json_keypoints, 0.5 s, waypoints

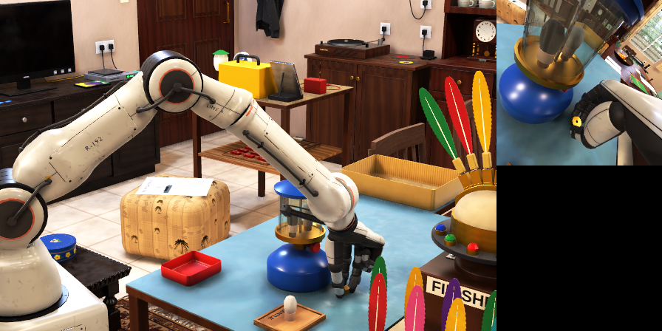R 758 -117 801, -1 0 -100, 92 40 -1, 16, tips 22 46 176, 34 85 178, 9 83 177, -14 61 80, -31 59 72. Camera -313 -1223 1549, 56 77 -29, 81 -59 0
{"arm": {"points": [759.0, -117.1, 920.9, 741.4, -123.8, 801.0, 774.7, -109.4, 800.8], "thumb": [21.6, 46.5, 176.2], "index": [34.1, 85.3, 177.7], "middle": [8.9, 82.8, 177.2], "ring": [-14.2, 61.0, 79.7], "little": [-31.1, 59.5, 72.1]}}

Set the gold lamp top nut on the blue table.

{"arm": {"points": [759.6, -117.6, 926.9, 740.6, -124.9, 807.1, 776.5, -109.1, 806.8], "thumb": [21.6, 45.4, 176.2], "index": [34.0, 87.4, 177.8], "middle": [8.9, 83.9, 177.2], "ring": [-14.6, 60.6, 79.8], "little": [-30.3, 58.9, 72.5]}}
